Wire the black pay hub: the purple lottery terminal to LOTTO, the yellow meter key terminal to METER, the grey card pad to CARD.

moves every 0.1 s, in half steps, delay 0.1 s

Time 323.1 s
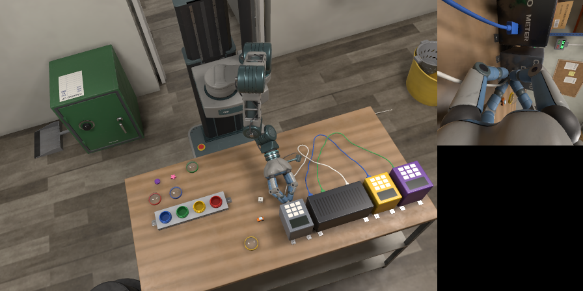C557 R526839400526536411440434455011t500482655i512500653m500512653r481500655e499747472

R495504509493502497500t500497502i508500504m500508504r497500502
Rt500496502i508500504m500507504
Rm500505502
R500498500i504500501m500503501r498500500
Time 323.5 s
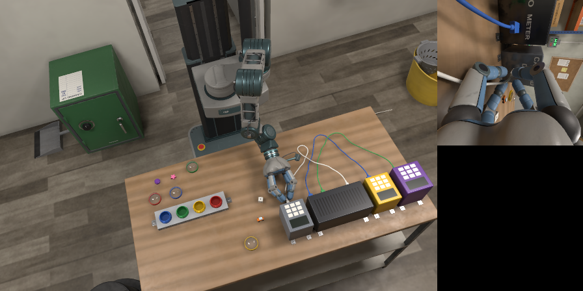C557 R525840401526531408438433460022t500479657i520500656m500520657r479500657e496755475

Ri502500501r499500500
hold
hold
R500498500
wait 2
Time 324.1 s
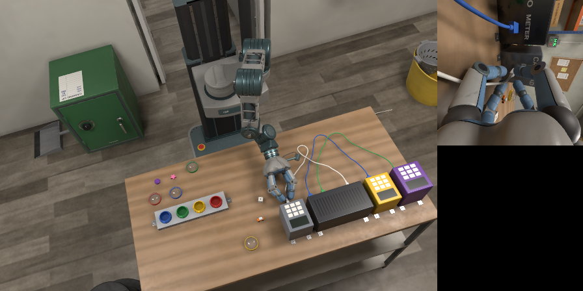C557 R525839401526531408438433460025t500478657i522500657m500522657r478500657e497754475

hold
Rt500511500i489500500m500490500r511500500
R502502501t500507497i489500495m500490496r510500496
Rt500503500i496500500m500497500r503500500
R501500498t500503501i497500501m500497501r503500501
